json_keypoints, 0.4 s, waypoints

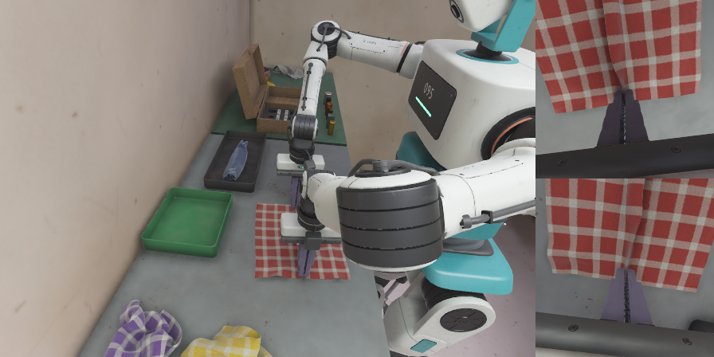R 380 -97 20, 0 0 -100, 99 11 0, 3. L 350 149 20, 0 0 -100, -99 -12 0, 3. Base. Camera 409 623 624, 7 -81 -58, -99 -11 4
{"right": {"points": [380.5, -96.7, 139.6, 368.7, -97.9, 19.6, 391.9, -95.4, 19.5]}, "left": {"points": [350.1, 149.4, 139.8, 338.4, 147.4, 19.8, 361.5, 150.2, 19.8]}, "base": [0.0, 0.0, 0.000]}

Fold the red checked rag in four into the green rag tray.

{"right": {"points": [379.8, -96.8, 182.6, 369.6, -97.9, 62.7, 389.5, -95.7, 62.6]}, "left": {"points": [350.1, 149.5, 183.0, 337.0, 147.5, 63.1, 362.9, 150.6, 63.0]}, "base": [0.0, -0.1, 0.000]}
